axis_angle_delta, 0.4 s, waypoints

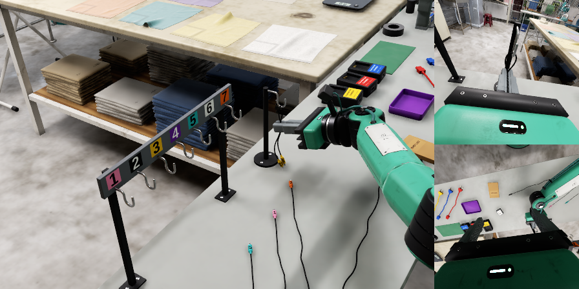R 642 -262 1177, 0 0 -100, 0 100 0, 110. L 889 -118 911, 96 0 -28, 0 -100 0, 1. Camera 416 724 1529, 51 -65 -57, -81 -58 -6

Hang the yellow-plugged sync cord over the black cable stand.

right rotation: -0.71 -0.70 -0.05 0.1
left position: 0.0 0.0 -0.1; gripper: 0.0
